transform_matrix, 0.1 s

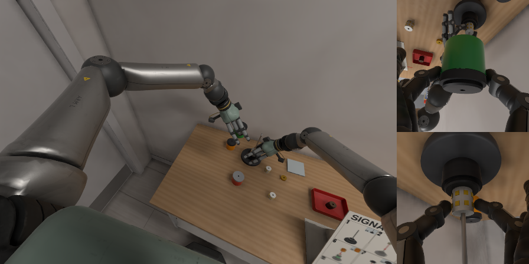R 705 -127 78, 23 53 -82, -92 39 -1, 28, tips 0 -24 145, 23 82 144, 0 22 146, -23 86 142. L 652 -8 283, 16 -55 -82, 96 27 1, 51, tips 0 36 145, 23 -78 145, 0 -33 146, -23 -77 145. Base. Camera 133 24 778, 64 21 -74, 31 -95 0
right matrix: -0.314 -0.921 0.229 0.705 -0.757 0.389 0.525 -0.127 -0.573 -0.008 -0.820 0.078; gripper: 0.028; thumb: 0.000 -0.024 0.145; index: 0.023 0.082 0.144; middle: 0.000 0.022 0.146; ring: -0.023 0.086 0.142
left matrix: -0.217 0.963 0.160 0.652 0.789 0.269 -0.553 -0.008 -0.576 0.006 -0.818 0.283; gripper: 0.051; thumb: 0.000 0.036 0.145; index: 0.023 -0.078 0.145; middle: 0.000 -0.033 0.146; ring: -0.023 -0.077 0.145
base: 0.000 0.000 0.000

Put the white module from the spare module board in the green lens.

right matrix: -0.315 -0.921 0.229 0.701 -0.757 0.389 0.525 -0.135 -0.573 -0.008 -0.820 0.081; gripper: 0.045; thumb: 0.000 -0.032 0.145; index: 0.023 0.096 0.134; middle: 0.000 0.029 0.146; ring: -0.023 0.096 0.134
left matrix: -0.216 0.963 0.160 0.654 0.789 0.269 -0.553 -0.013 -0.575 0.006 -0.818 0.284; gripper: 0.036; thumb: 0.000 0.016 0.140; index: 0.023 -0.077 0.145; middle: 0.000 -0.002 0.137
